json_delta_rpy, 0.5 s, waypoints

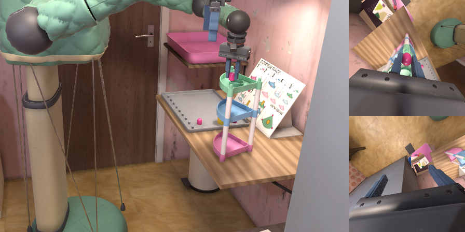R 523 -764 1462, 0 0 -100, 0 100 0, 110. L 687 -304 1183, 0 0 -100, -87 49 0, 24. Base. Camera 382 -1832 1712, 5 91 -42, 100 -3 5

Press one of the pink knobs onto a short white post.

{"right": {"position": {"x": 0.0, "y": 0.6, "z": 0.3}}, "left": {"position": {"x": 1.5, "y": -3.3, "z": 0.3}, "rotation": {"roll": -0.1, "pitch": -0.1, "yaw": 0.0}, "grip": 0.00}}
